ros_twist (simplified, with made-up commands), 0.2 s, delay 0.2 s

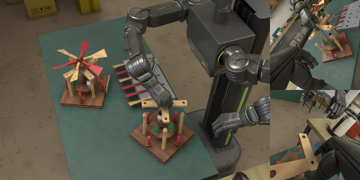R 376 207 224, -16 -7 -98, -44 90 0, 24, tips 12 13 104, 12 63 105, 5 37 53, -9 36 47, -18 35 43. L 236 423 262, 0 0 -100, -82 58 0, 36, tips 12 -15 104, 18 -63 105, 3 -64 105, -10 -64 102, -23 -66 92. Base. Camera 739 935 1233, -21 -62 -75, -94 33 -1

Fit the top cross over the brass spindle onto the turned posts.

right_twist: {linear: {x: 0.001, y: 0.001, z: -0.002}, angular: {x: 0.00, y: 0.00, z: 0.00}}
right_gripper: {position: 0.009}
right_thumb: {thumb_x: 0.000, thumb_y: 0.000, thumb_z: 0.000}
right_index: {index_x: 0.000, index_y: 0.000, index_z: 0.000}
right_middle: {middle_x: 0.000, middle_y: 0.000, middle_z: 0.000}
right_ring: {ring_x: 0.000, ring_y: 0.000, ring_z: 0.000}
right_little: {little_x: 0.000, little_y: 0.000, little_z: 0.000}
left_twist: {linear: {x: 0.000, y: 0.000, z: 0.000}, angular: {x: 0.00, y: 0.00, z: 0.00}}
left_gripper: {position: 0.036}
left_thumb: {thumb_x: 0.000, thumb_y: 0.000, thumb_z: 0.000}
left_index: {index_x: 0.000, index_y: 0.000, index_z: 0.000}
left_middle: {middle_x: 0.000, middle_y: 0.000, middle_z: 0.000}
left_ring: {ring_x: 0.000, ring_y: 0.000, ring_z: 0.000}
left_little: {little_x: 0.000, little_y: 0.000, little_z: 0.000}
cmd_vel: {linear: {x: 0.000, y: 0.000}, angular: {z: 0.00}}
